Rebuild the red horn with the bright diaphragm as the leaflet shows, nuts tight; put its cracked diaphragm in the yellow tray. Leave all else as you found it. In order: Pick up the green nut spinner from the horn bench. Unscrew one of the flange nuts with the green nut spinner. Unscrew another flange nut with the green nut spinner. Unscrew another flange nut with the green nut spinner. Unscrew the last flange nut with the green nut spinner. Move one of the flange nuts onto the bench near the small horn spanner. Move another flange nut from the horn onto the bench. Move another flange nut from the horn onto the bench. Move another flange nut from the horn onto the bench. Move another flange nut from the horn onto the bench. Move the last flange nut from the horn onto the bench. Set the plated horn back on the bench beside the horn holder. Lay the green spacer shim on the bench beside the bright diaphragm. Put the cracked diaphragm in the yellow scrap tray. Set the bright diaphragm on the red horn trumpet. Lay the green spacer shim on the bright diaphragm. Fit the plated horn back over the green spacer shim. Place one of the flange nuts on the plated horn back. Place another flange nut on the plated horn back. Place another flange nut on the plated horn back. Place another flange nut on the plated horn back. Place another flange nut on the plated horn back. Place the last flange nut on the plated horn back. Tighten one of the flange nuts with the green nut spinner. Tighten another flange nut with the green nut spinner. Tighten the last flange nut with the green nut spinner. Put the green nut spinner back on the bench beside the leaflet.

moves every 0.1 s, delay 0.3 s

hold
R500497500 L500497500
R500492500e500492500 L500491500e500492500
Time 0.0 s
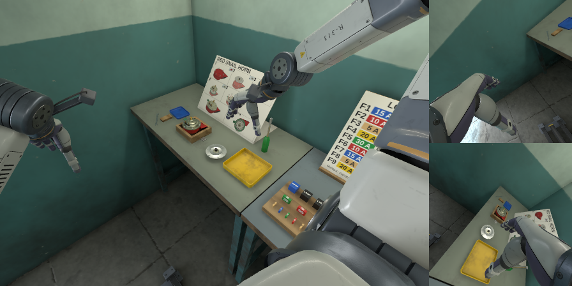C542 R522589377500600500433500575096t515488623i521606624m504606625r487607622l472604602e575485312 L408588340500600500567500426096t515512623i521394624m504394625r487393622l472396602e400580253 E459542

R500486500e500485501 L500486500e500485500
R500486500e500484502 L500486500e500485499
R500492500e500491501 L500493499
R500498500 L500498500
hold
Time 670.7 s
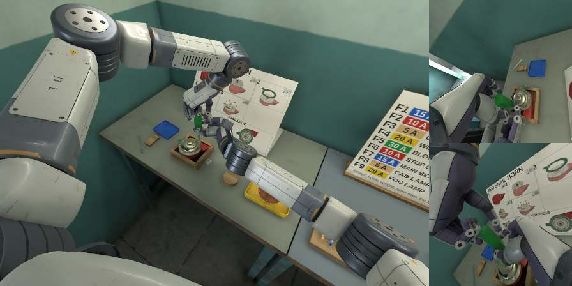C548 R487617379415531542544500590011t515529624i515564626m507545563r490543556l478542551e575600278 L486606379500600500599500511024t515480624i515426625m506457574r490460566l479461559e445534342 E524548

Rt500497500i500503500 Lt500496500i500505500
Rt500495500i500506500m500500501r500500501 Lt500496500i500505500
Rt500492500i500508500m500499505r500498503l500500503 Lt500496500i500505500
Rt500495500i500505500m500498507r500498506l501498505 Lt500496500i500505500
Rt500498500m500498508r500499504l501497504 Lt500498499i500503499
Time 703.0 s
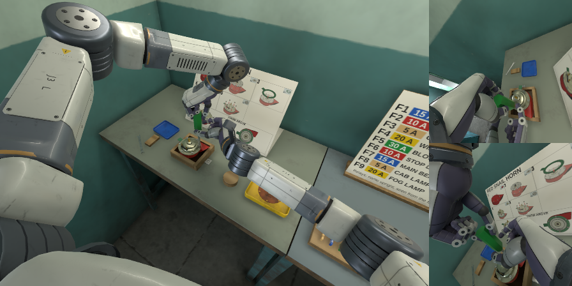C548 R490617377415531542544500590023t515521624i515573625m506544574r490540566l478540560e578600277 L486606380500600500599500484011t515472624i516436625m507456564r490459558l479459552e441532341 E524548

R512500494 L500500499500554500500r500499499e452506486
R506500497 L500500499500554499500
R502500499 L500500500500552499500
L500500501500536500500
hold
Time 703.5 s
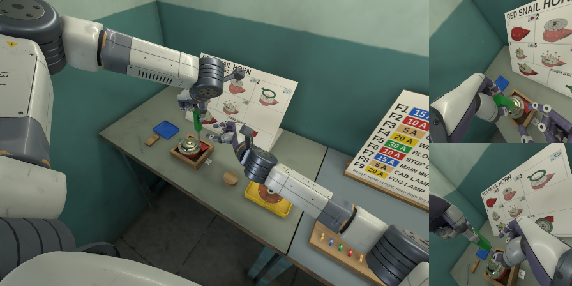C547 R499617373415531542544500590023t515521624i515573625m506544574r490540566l478540560e587600272 L486606380499600500544500410011t516472624i516436625m507455562r490458557l478458551e422529336 E524548

hold
L501500500500500499500
hold
R499500500
hold
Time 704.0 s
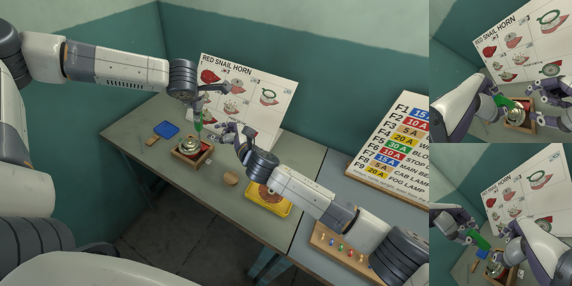C548 R500617372415531542544500590023t515521624i515573625m506544574r490540566l478540560e588600272 L486606380499600500494500400011t516472624i515436625m507455562r490458556l478458551e409533331 E524548

L501500501500501500500t500485496i502514496r500499500
L501500501500508500500t500482495i503517495
L500500500500518500500i503518494
R499500500 L499500499500528500500i503519494
R498500500 L499500499500536500500e478510487
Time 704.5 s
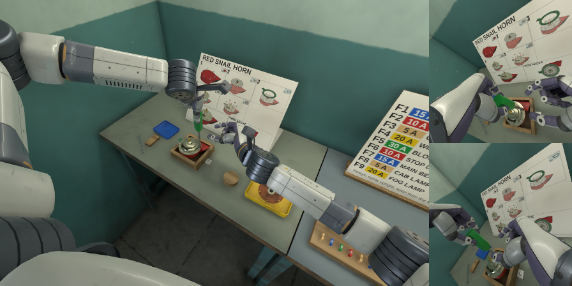C548 R500617372415531542544500590023t515521624i515573625m506544574r490540566l478540560e588600272 L486606380500600500493500400011t516472624i515436625m507455562r490458556l478458551e408533330 E524548

L499501500500538500500
L499501500500537500500
L500500500500525500500
hold
L500500500500503500500
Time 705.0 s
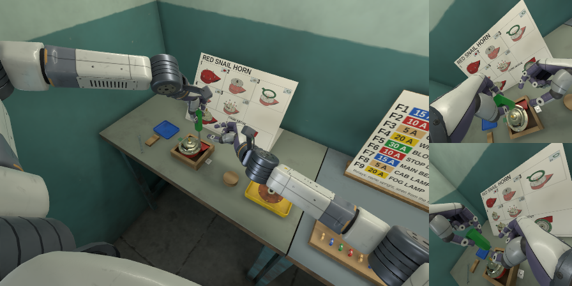C547 R500617372415531542544500590023t515521624i515573625m506544574r490540566l478540560e588600272 L486606380500600500446500416011t516471624i516436625m507455562r490457556l478458551e400536326 E524548

hold
hold
hold
hold
L500500500500509500500
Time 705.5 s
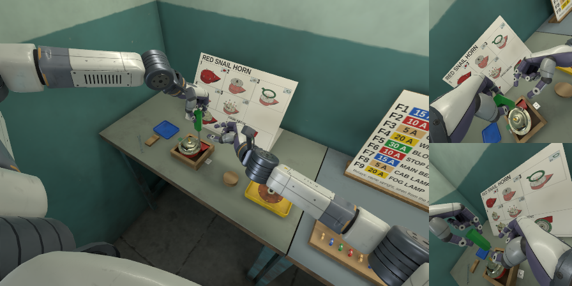C548 R500617372414531542544500590023t515521624i515573625m506544574r490540566l478540560e588600272 L486606380500600500429500430011t516471624i516436626m507455562r490457556l478458551e398537324 E524548

L500500500500520500500
R500500501 L499501501500528500500e499511501
L499501500500532500500
L500501500500536500500t498482494
L501500500500538499500
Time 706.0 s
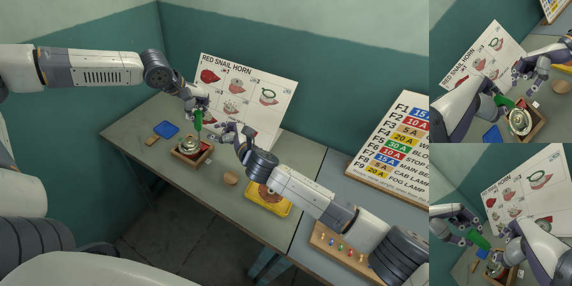C547 R500617372414531542544500590023t515521624i515573625m506544574r490540566l478540560e588600272 L486606380499600500420500439011t517471624i516436626m507455562r490457556l478458551e398538324 E524548

L501500500500527499500
hold
L500500499500503500500
Lt495483495
L500500500
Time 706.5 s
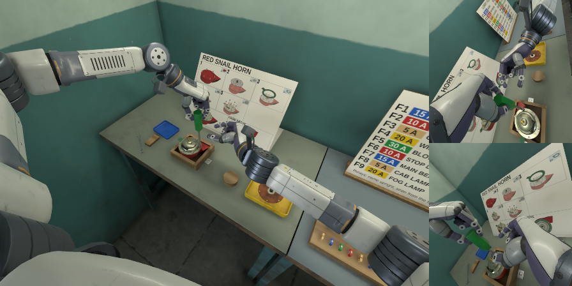C548 R500617373415531542544500590023t515521624i515573625m506544574r490540566l478540560e588600272 L486606380500600500400500491010t518471624i515436626m507455562r490457556l478458551e401544327 E524548

L500500501500498500500
L500500500500492500500
L500500500500487500500
L500499500500487500500
L500498500500491500500
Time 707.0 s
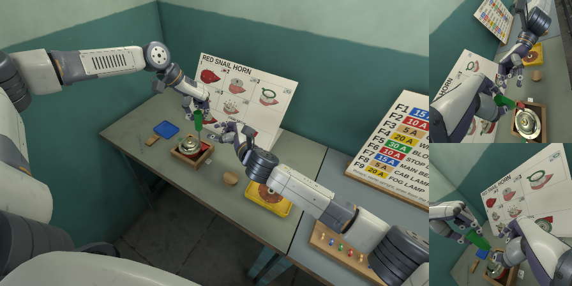C548 R500617373414531542544500590023t515521624i515573625m506544574r490540566l478540560e588600272 L486606380500600500400500492010t518471624i515436626m507455562r490457556l478458551e402544328 E524548

L500496500
L500493500500499500500
L500490500
L500490500
L501493500
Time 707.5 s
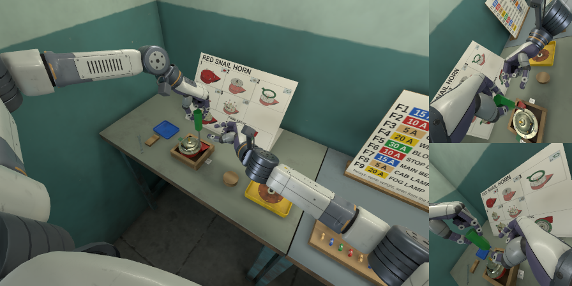C548 R500617373414531542544500590023t515521624i515573625m506544574r490540566l478540560e588600272 L486606380500600500403500475010t514471624i516436626m507455562r490457556l478458551e399543326 E524548

R500500500
hold
Lt503483495i503519493
hold
L500499499500499500500
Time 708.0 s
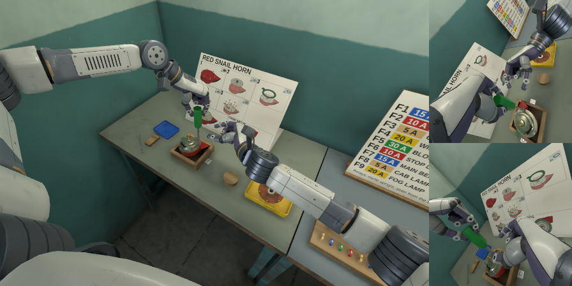C548 R500617373415531542544500590023t515521624i515573625m506544574r490540566l478540560e588600272 L486603380500600500403500475010t512471624i516436626m507455562r490457556l478458551e399542326 E524548

L499497497500488499500e495492495
L499494494500475499500
L498494492500466499500t503482495
L498498492500464499500e492498493
L498500494500464500500t504482495e497504498
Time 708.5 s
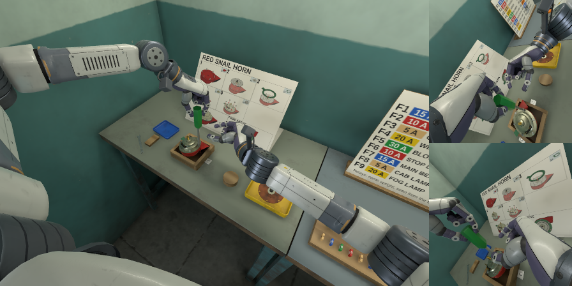C548 R500617373414531542544500590023t515521624i515573625m506544574r490540566l478540560e588600272 L486602379501600500407501464010t513471624i517436626m507455562r490457556l478458551e398541325 E524548

R499501500 L498501496500462500500e501506502
R498501499 L497501497500458500500
R497500498500499500500 L497500496500454500500
R495499496 L496499495500448500500t504482494i501518494
R493500494500498500500 L494499495500443500500e537492524
